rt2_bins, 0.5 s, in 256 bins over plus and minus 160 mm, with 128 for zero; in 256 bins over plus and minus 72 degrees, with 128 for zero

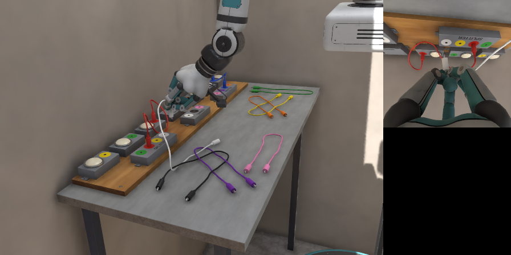R 564 213 134, 68 7 -73, 53 64 56, 17, tips 0 20 116, -3 3 131, 4 8 144, 15 -15 90, -12 -1 145. Base. Camera 79 1074 473, 41 -83 -38, -91 -42 -5

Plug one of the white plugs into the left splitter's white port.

0 146 130 99 128 119 120 225 128 128 128 128 128 128 128 128 128 128 128 128 128 128 128 128 128 128
